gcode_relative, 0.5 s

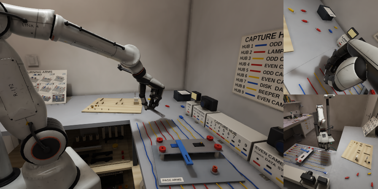R 527 -60 118, 0 2 -100, 98 -20 0, 14, tips 21 50 176, 33 85 178, 9 86 177, -14 60 79, -31 60 72. Base. Camera -17 -500 380, 71 65 -27, 67 -74 0

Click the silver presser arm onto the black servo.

G91 G1 X-21.0 Y-114.2 Z-0.3 A0.0 B-0.1 C-13.3 S0.0
